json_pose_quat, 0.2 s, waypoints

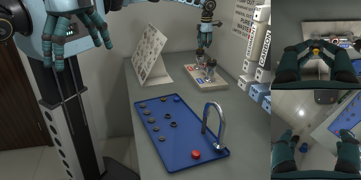R 366 -187 445, 0 0 -100, 0 100 0, 112, tips 19 -66 131, 19 66 131, -19 66 131, -19 -66 131. L 300 711 172, 0 -1 -100, 67 -75 0, 11, tips 19 14 131, 19 -14 131, -19 -14 131, -19 14 131. Base. Camera 717 -435 586, -56 66 -51, 79 61 -7
{"right": {"position": [0.366, -0.187, 0.445], "rotation": [0.001, 0.000, -1.000, 0.000], "gripper": 0.112, "thumb": [0.019, -0.066, 0.131], "index": [0.019, 0.066, 0.131], "middle": [-0.019, 0.066, 0.131], "ring": [-0.019, -0.066, 0.131]}, "left": {"position": [0.300, 0.711, 0.172], "rotation": [0.002, 0.934, 0.356, -0.003], "gripper": 0.011, "thumb": [0.019, 0.014, 0.131], "index": [0.019, -0.014, 0.131], "middle": [-0.019, -0.014, 0.131], "ring": [-0.019, 0.014, 0.131]}, "base": [0.000, 0.000, 0.000]}

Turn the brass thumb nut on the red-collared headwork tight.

{"right": {"position": [0.366, -0.187, 0.444], "rotation": [0.000, 0.000, -1.000, 0.000]}, "left": {"position": [0.282, 0.718, 0.172], "rotation": [0.001, 0.644, 0.765, 0.000], "gripper": 0.012, "middle": [-0.019, -0.013, 0.131], "ring": [-0.019, 0.015, 0.131]}, "base": [0.000, 0.000, -0.001]}
